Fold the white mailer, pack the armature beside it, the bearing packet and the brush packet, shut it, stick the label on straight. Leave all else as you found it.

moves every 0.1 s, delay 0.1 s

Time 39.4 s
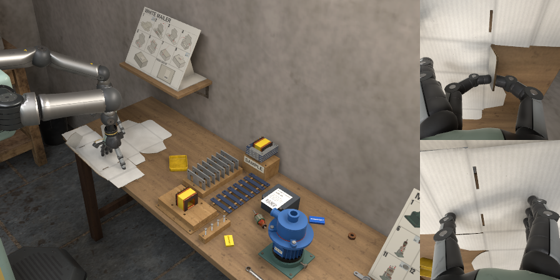C535 R389835681500600501434500575126t500424645i523574646m500574646r477574646e405720623 L375828736500600499434500575000t500513629i523403633m500496630r477403634e309725726

Li500507505r500507505
L499500501t500495497i500507504
Rt500501500m500500501 Li500507504
Li500507504r500504502
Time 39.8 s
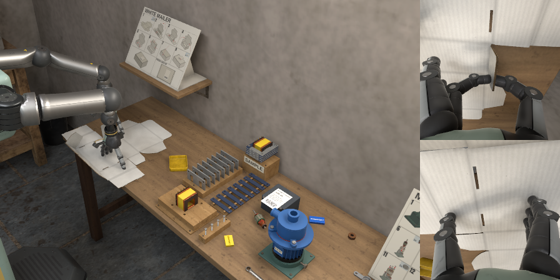C535 R389835681500600501434500575126t500424645i523574646m500574646r477574646e405720623 L375828736500600499434500575000t500512629i523411639m500496631r477410639e309725726

Ri500496502 Li500507504r500504502
Li500507504r500504502
Li500506503r500505503
hold
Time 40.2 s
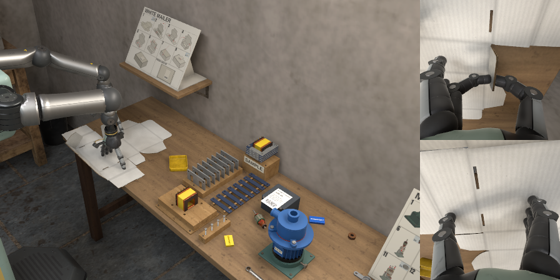C535 R389835681500600501434499575126t500424645i523574647m500575647r477574646e405720623 L375828736500600499434500575000t500512629i523418644m500496631r477414641e309725726

L498500501i500503501r500505502
Rm500499500
hold
Lr500503501
Rm500499500
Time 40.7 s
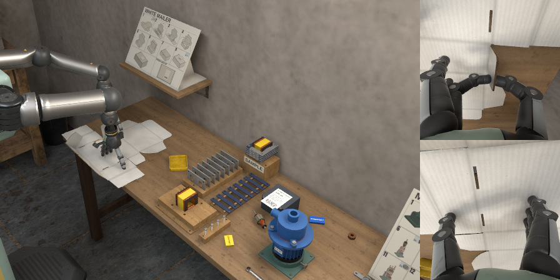C535 R389835681500600501434499575126t500424645i523574647m500574647r477574646e405720623 L375828736500600499434501575000t500512629i523422645m500496631r477420644e308725726

Rr500496502 L497499499
L494496497
L491493494
L488492492
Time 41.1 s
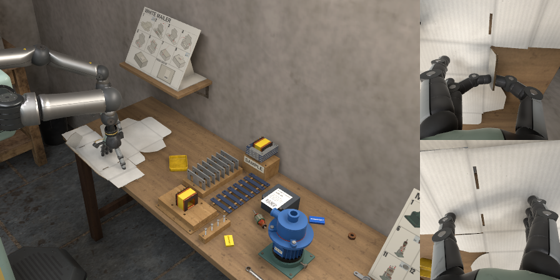C535 R389835681500600501434499575126t500424645i523574647m500574646r477574647e405720623 L374827735500600500434501575000t500512629i523422645m500496631r477422645e307724727

L487492490
L486493490
L485495489
Ri500495502 L485497488
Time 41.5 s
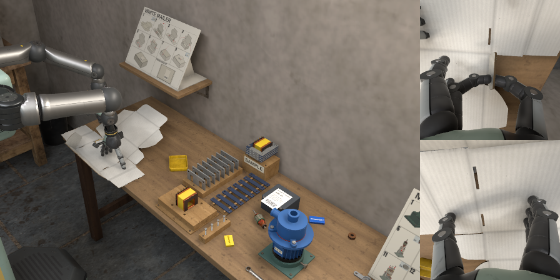C535 R389835681500600501433499574126t500424645i523574647m500574646r477574647e405719623 L369823731501600500434501575000t500513629i523422645m500496631r477422645e302722733

Rm500498501 L485499489
Rt500502501 L485501489
L485503488
L485505489
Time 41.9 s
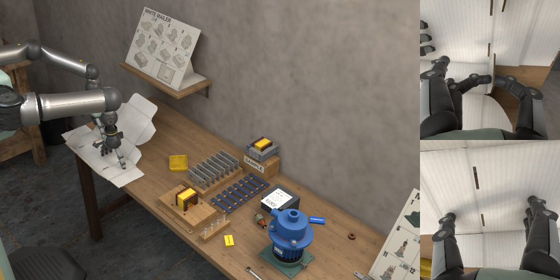C535 R389835681500600501433499574126t500424645i523574647m500574646r477574647e405720623 L364823726501600500434501575000t500512629i523422645m500496630r477422645e297722736

L485507489
L485508489
L486510490
Rr500495501 L487512491
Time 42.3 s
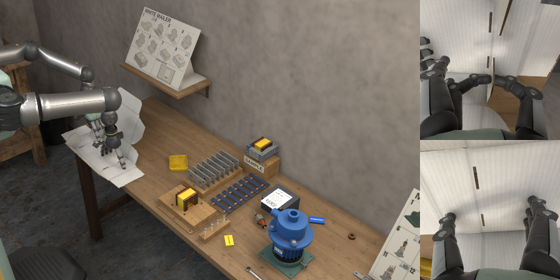C535 R389835681500600501433500574126t500424645i523574647m500574646r477574647e405720623 L359825722501600500434501575000t500512629i523422645m500496630r477422645e293723738

L489513492e499505500
L490512493
Rm500498501 L493509495
hold
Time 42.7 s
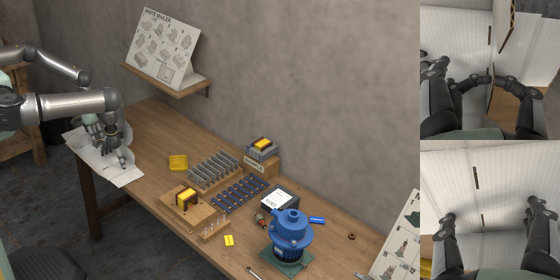C535 R389835681500600500433499574126t500424645i523574647m500574646r477574646e405720623 L355829718501600500434501575000t500513629i523422645m500496630r477422645e292725739

hold
Rr500495502
hold
L498504500501500501500t500493496m500513492
Rr500495503 L499506500502500503500t500492496
L500508501504500504500
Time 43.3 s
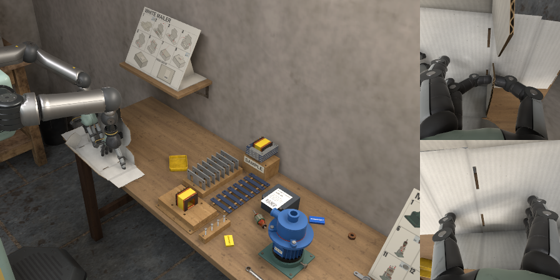C535 R389835681500600500433500574126t500424645i523574647m500574646r477574646e405720623 L355830718501600500434500575000t500513629i523422645m500496630r477422645e292726739

L501510502505500505500
Ri500495501 L501512502505500505500
L501513502505499504500
L500513503504499503500
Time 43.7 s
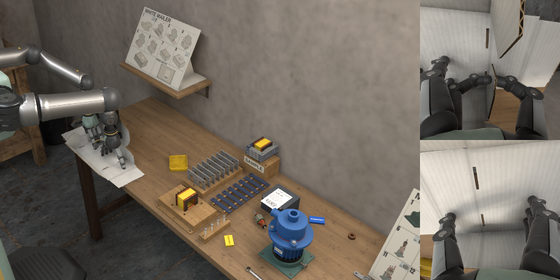C535 R389835681500600501433500575126t500424645i523574647m500574646r477574647e405720623 L355832718494600507435491575000t500513628i523422645m500496629r477422645e298727735

Ri500495502
L500508502501500502500
Rm500497502 L500506501503500504500e513499489
L501505501505499505500e518497485
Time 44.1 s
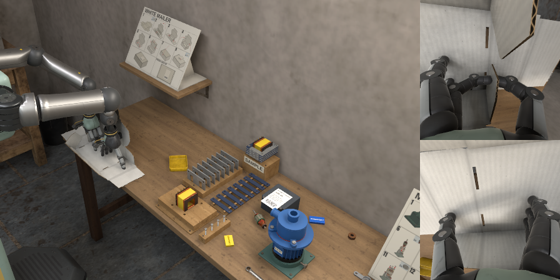C535 R389835681501600501434500575126t500424645i523574646m500574646r477574647e405720623 L355833718492599510435487575000t500513628i523422645m500496628r477422645e300727733

L501504501505500505500e520497484
Rr500496501 L501504501505500505500e517498485
Rm500497501 L500505501504499504500
hold
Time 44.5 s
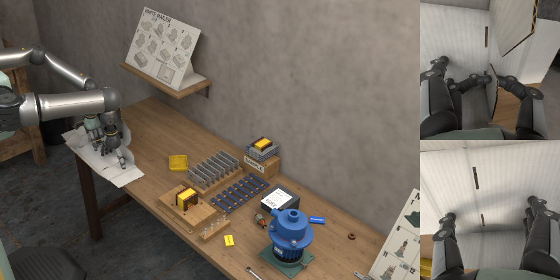C535 R389835681500600501433499575126t500424645i523574646m500574647r477574647e405720623 L355832718488598514436481575000t500513629i523421645m500496630r477422645e305724730

hold
R497499495495498497500i500495503m500497501
R494485490494494498500
R489470484495487500500t500501500i500497502e503475499
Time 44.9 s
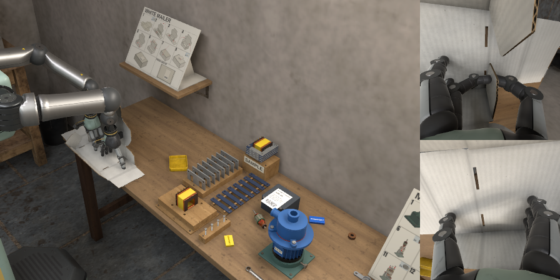C535 R389834681500600500432500574126t500425645i523572647m500574647r477573647e406719623 L355832718488598514436481575000t500513629i523422645m500496630r477422645e305724730

R485461478497481503500t500499499i500502499m500501499r500502499e508468490
R480464469498475505500i500504498m500502499r500503499
R476470464498470507500
R475476462498468507500t500499500
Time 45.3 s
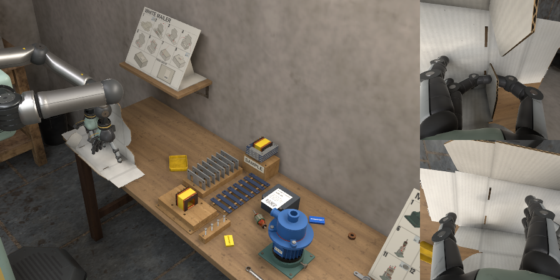C535 R383820671498600496414500552126t500425645i523571648m500572647r477572647e409708617 L355832718488598514436481575000t500513629i523421644m500496630r477421644e305724730

R475481461499468507500
R475486460499468508500r500501500e505486481
R474489461499467508500
R474492465500468509500
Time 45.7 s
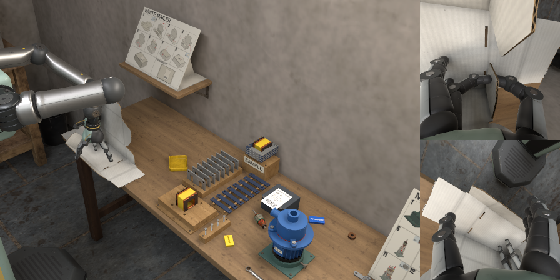C535 R372811653491599491401491505126t500424645i523574647m500573647r477574647e412700607 L355832718488598514436481575000t500513629i523421645m500496630r477421644e305724730

R475496468501468509500
R477501473501469509500
R479506477501472509500
R483516483500478508500e500510505
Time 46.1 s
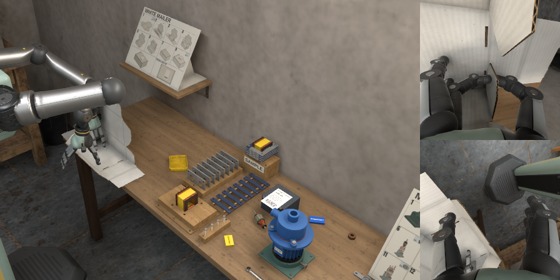C535 R361809638484598486412480458126t500424645i523574647m500573647r477574647e414699602 L355832718488598514436481575000t500513629i523421645m500496630r477421644e305724729

R488525488500483506500e499517509
R493530494500490503500e501531504
R498530498e501533499 Le507506491
R508520502e501519495
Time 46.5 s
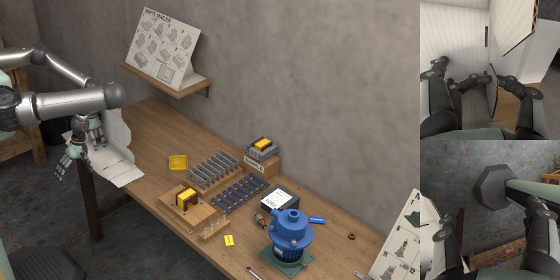C535 R356819633480596481428473436126t500424645i523574647m500573647r477574647e414707604 L355832718488598514436481575000t500513629i523421645m500496630r477421644e305724730

R518508506500500500500e502509490
R523500511e502506490
R524496516e501500496
R522493522e499494507
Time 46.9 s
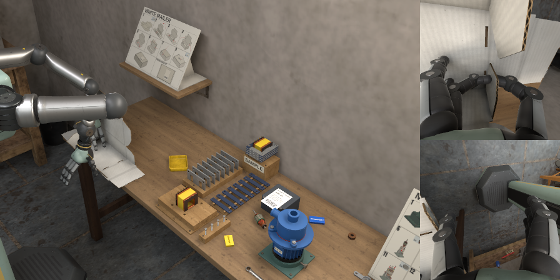C535 R362824635479596481429472436126t500424645i523574647m500573647r477574647e414714601 L355832718488598514436481575000t500513629i523422645m500496630r477422644e305724730

R516492526e497492515
R508492530
R499493531
R490494529
